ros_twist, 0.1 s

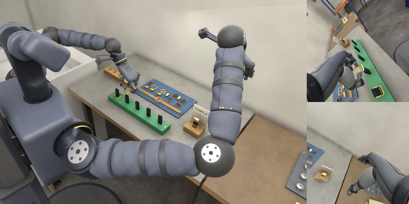R 579 -320 333, 0 0 -100, 100 0 0, 96, tips 15 -12 123, 21 106 124, 4 106 125, -13 107 122, -28 104 102. L 453 97 99, 1 0 -100, -11 99 0, 14, tips 18 -26 107, 17 -66 109, 6 -43 64, -10 -41 57, -21 -40 52. Base. Camera -74 -611 802, 53 54 -66, 73 -68 3

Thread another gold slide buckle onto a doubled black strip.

right_twist: {linear: {x: 0.000, y: 0.000, z: 0.000}, angular: {x: 0.00, y: 0.00, z: 0.00}}
right_gripper: {position: 0.096}
right_thumb: {thumb_x: 0.000, thumb_y: 0.000, thumb_z: 0.000}
right_index: {index_x: 0.000, index_y: 0.000, index_z: 0.000}
right_middle: {middle_x: 0.000, middle_y: 0.000, middle_z: 0.000}
right_ring: {ring_x: 0.000, ring_y: 0.000, ring_z: 0.000}
right_little: {little_x: 0.000, little_y: 0.000, little_z: 0.000}
left_twist: {linear: {x: -0.015, y: 0.001, z: -0.015}, angular: {x: 0.00, y: 0.00, z: 0.00}}
left_gripper: {position: 0.000}
left_thumb: {thumb_x: 0.000, thumb_y: 0.000, thumb_z: 0.000}
left_index: {index_x: 0.000, index_y: 0.000, index_z: 0.000}
left_middle: {middle_x: 0.000, middle_y: 0.000, middle_z: 0.000}
left_ring: {ring_x: 0.000, ring_y: 0.000, ring_z: 0.000}
left_little: {little_x: 0.000, little_y: 0.000, little_z: 0.000}
cmd_vel: {linear: {x: 0.000, y: 0.000}, angular: {z: 0.00}}
